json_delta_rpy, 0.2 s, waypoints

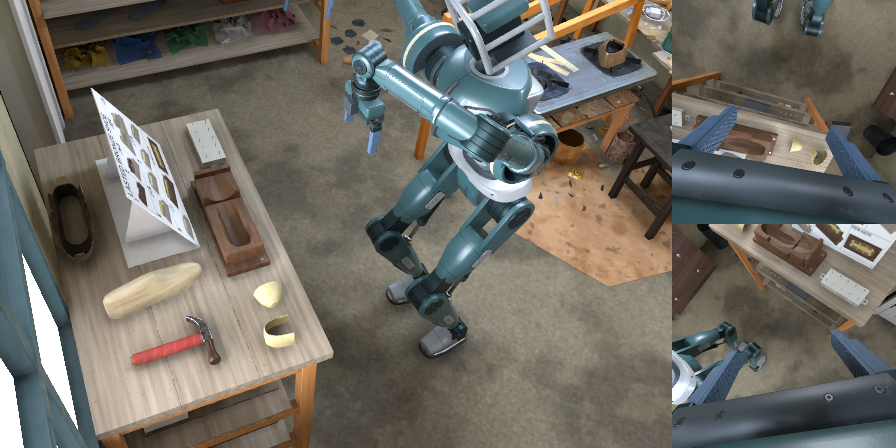R 340 -432 396, 35 41 -84, 73 -68 -4, 110. L 415 36 367, 0 0 -100, 0 100 0, 110. Base. Camera 1071 1066 1476, -33 -55 -77, -89 44 7

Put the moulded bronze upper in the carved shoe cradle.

{"right": {"position": {"x": 23.4, "y": -0.1, "z": -39.7}, "rotation": {"roll": 13.3, "pitch": 19.4, "yaw": -23.3}}, "left": {"position": {"x": 0.4, "y": 0.1, "z": -0.1}}}
